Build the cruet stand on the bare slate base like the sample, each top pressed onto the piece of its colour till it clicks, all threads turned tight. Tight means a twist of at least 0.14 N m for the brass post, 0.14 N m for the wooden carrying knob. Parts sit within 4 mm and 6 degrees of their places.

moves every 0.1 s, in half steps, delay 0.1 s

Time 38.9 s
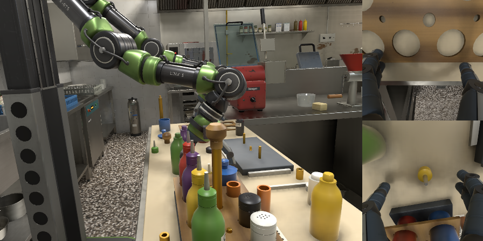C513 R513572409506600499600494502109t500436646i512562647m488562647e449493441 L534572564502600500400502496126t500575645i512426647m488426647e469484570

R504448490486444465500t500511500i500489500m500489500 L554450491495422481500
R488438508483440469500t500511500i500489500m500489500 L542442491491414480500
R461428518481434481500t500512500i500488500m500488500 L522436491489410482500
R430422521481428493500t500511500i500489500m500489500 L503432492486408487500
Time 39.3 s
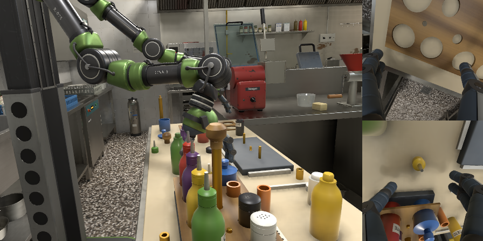C513 R513564408524597496592479534084t500449646i512550647m488550647e435504447 L542564563513599500412511453126t500575645i512426647m488426647e466488573

R404422502481424507500t500511500i500489500m500489500 L487426494485406493500
R390428477483422519500t500511500i500488500m500488500 L475424494486406500500
R387438447485422526500t500512500i500488500m500488500 L469426493485406504500
R392448421491424529500t500512500i500488500m500488500 L467430492487408506500
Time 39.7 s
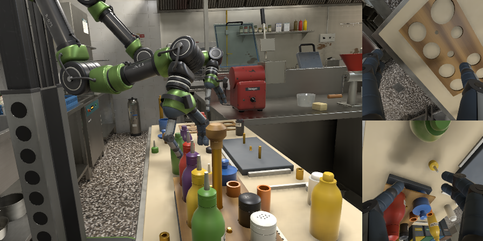C513 R496551404518598497567490574054t500464646i512535647m488535647e420510452 L540552562515599500453507412126t500575645i512426647m488426647e454498575

R405460399494426525500t500512500i500488500m500488500 L468436495487408508500
R421472381494426521500t500506500i500496500m500496500 L470442495488406510500
R437486370495426515500t500513497i500490498m500490498 L473448493488406510500
R453496360496428512500t500504500i500496500m500496500 L477452492490406511500
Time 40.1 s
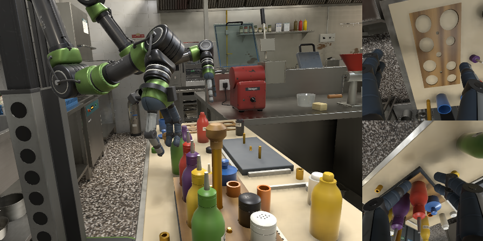C513 R485547389509600500537497593037t500473645i512527647m488527647e415511450 L536544561510599501495501400126t500575645i512426647m488426647e446503575

R469510357497432508500t500513496i500490497m500490497 L481456493490406511500
R486522356496434501500t500524490i500480494m500480494 L485460493492406509500
R502538358496438497500t500504499i500496499m500496499 L485464493494408509500
R515552365497442495500t500491503i500505502m500505502 L487466494494408509500
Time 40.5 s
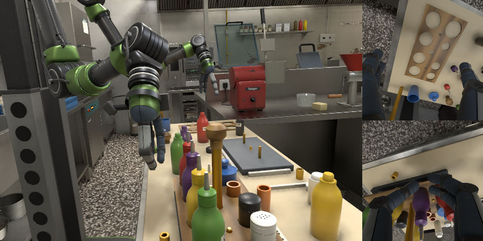C513 R482551363506600502498498600006t500490641i512513643m488513643e417509441 L533537560504600501550499413126t500575645i512426647m488426647e440506574

R522566382497452493500 L489470494497418508500
R524576407497464493500 L492476497497432506500
R520578439497476493500 L494484499499454504500
R513572470 L496490501500474502500
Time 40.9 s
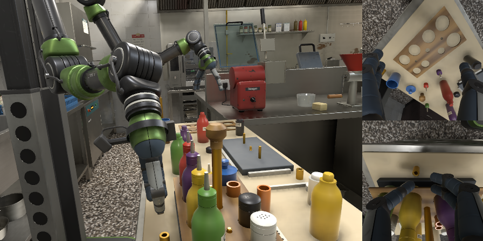C513 R485561349508600503479499598028t500477645i512522646m488522646e421505431 L532533559501600500576499435126t500575645i512426647m488426647e437507573

R508554491 L498494502
R502532500
hold
hold
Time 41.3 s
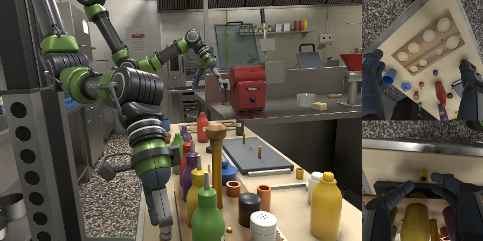C513 R487568348509600502476500597028t500477645i512522646m488522646e422504430 L532533559500600500579500439126t500575645i512426647m488426647e437507572

hold
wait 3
R497498504
R497496506 L495498505
hold
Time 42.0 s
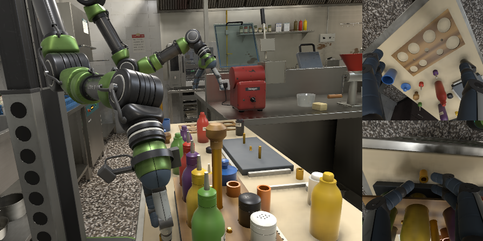C513 R487569348509600502477500597028t500477645i512522646m488522646e421504430 L532533559500600500579500439126t500575645i512426647m488426647e437507572

hold
hold
hold
R498508500t500504500i500496500m500496500
R498518500500498502500t500502500i500499500m500499500
